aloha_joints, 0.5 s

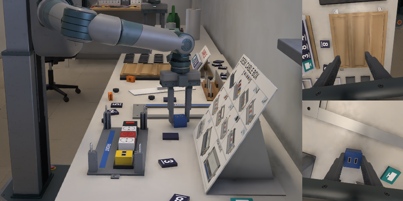R joints 94 70 -107 97 -90 77 -76, 555 -514 26, 0 0 -100, 97 23 0, 44. L joints 123 65 -116 130 -77 85 -23, 445 337 178, 0 0 -100, -99 -11 0, 70. Torso joints 600. Base. Camera 510 -2032 533, -3 96 -28, 100 3 0
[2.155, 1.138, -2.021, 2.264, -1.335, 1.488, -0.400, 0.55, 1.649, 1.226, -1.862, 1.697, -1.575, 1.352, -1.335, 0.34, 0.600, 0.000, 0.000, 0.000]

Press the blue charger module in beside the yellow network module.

[2.156, 1.139, -2.020, 2.266, -1.335, 1.489, -0.399, 0.55, 1.736, 1.297, -1.811, 1.702, -1.539, 1.485, -1.378, 0.27, 0.600, 0.000, 0.000, 0.000]
